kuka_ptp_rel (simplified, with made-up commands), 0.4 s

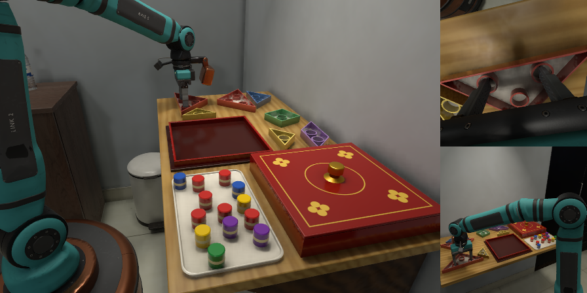R joints -49 4 109 0 67 40, 459 462 27, 0 0 -100, -15 99 0, 81. Camera 499 -579 366, 8 88 -46, 100 -10 0

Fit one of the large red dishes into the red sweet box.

PTP_REL {A1 -0.03, A2 0.16, A3 0.14, A4 0.01, A5 -0.27, A6 0.02}
